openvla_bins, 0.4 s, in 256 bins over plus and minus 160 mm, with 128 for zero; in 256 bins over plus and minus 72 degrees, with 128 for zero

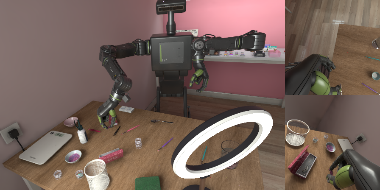R -164 150 824, 8 89 46, -93 23 -30, 4, tips 15 33 124, 15 60 125, 7 44 70, -10 40 62, -22 40 57. L 285 -39 911, -47 88 5, -81 -41 -41, 47, tips 15 -16 124, 24 -77 125, 6 -78 125, -10 -40 66, -21 -39 59. Base. Camera 621, -8 -89 -45

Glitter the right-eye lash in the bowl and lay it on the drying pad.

129 127 128 128 128 128 6 128 128 128 128 128 128 128 128 128 128 128 128 128 128 128 129 128 128 128 128 128 124 128 128 128 128 128 128 128 128 128 128 128 128 128 128 128 98 217 125
